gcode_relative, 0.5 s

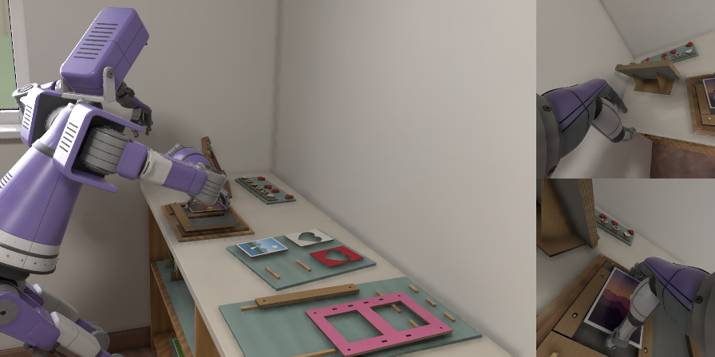R 524 115 28, 4 7 -100, 97 -26 2, 96, tips 15 -23 117, 21 113 120, 4 114 121, -12 114 117. L 397 362 253, 0 0 -100, -94 -34 0, 20, tips 15 -22 124, 15 -72 125, 7 -44 74, -10 -40 66. Base. Camera -343 -1411 661, 57 77 -29, 81 -58 4

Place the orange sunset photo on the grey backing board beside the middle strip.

T1 G91 G1 X0.2 Y-0.1 Z-3.5
T2 G91 G1 X0.0 Y0.0 Z0.0 A0.0 B0.0 C0.0 S20.2
